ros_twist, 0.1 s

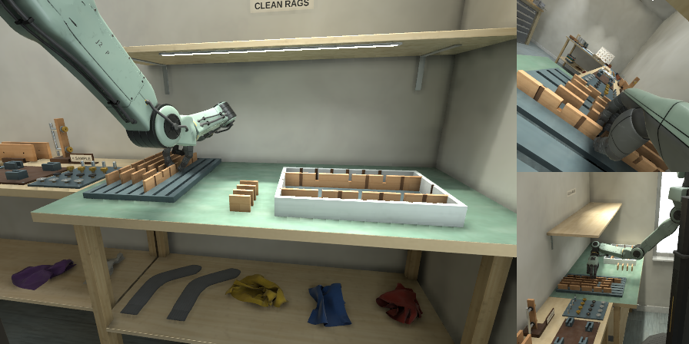R 316 533 47, -26 15 -95, -82 48 30, 16, tips 19 39 149, 30 74 150, 8 74 150, -13 48 79. Base. Camera 255 -464 295, 35 89 -28, 93 -37 -2

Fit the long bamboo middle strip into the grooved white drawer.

twist: {linear: {x: 0.000, y: 0.000, z: 0.000}, angular: {x: 0.00, y: 0.00, z: 0.00}}
gripper: {position: 0.013}
thumb: {thumb_x: 0.009, thumb_y: 0.038, thumb_z: 0.001}
index: {index_x: 0.000, index_y: -0.024, index_z: -0.006}
middle: {middle_x: 0.000, middle_y: -0.030, middle_z: 0.001}
ring: {ring_x: 0.000, ring_y: 0.000, ring_z: 0.000}
cmd_vel: {linear: {x: 0.000, y: 0.000}, angular: {z: 0.00}}
